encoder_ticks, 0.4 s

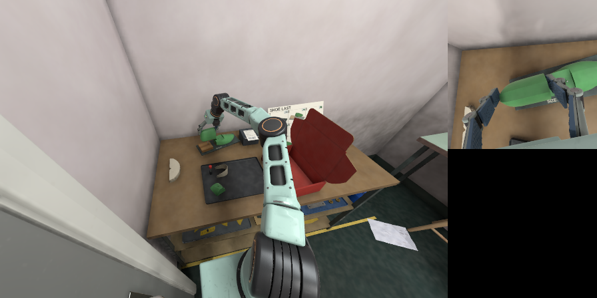R joints 27 80 76 53 -67 59 -173, 800 48 946, 37 26 -89, 27 -95 -17, 98. Torso joints 383. Base. Head -13 43. Camera 1 117 1525, 71 -16 -68, -22 -98 0
2359,2953,2909,2647,1290,2715,83,98,383,0,0,2048,1904,2537

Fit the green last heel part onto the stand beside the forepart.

2357,2954,2902,2650,1288,2711,87,87,383,0,0,2048,1905,2537
